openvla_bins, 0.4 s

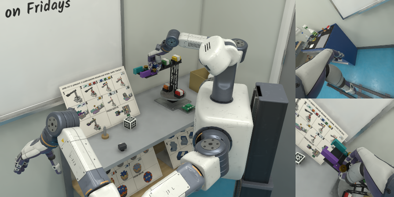R 37 -163 1831, -1 88 48, -78 -31 55, 15, tips 16 26 125, 16 67 126, 7 45 69, -10 41 62, -22 40 56. L -340 222 1052, -1 87 48, 98 10 -16, 96, tips 15 12 123, 21 -106 124, 4 -106 125, -13 -107 122, -28 -104 102. Base. Camera 1039, 1 -87 -48

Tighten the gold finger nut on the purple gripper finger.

128 128 128 128 128 128 14 117 135 127 140 122 127 128 128 128 128 128 128 128 128 128 128 128 128 128 128 128 255 128 128 128 128 128 128 128 128 128 128 128 128 128 128 128 128 128 128
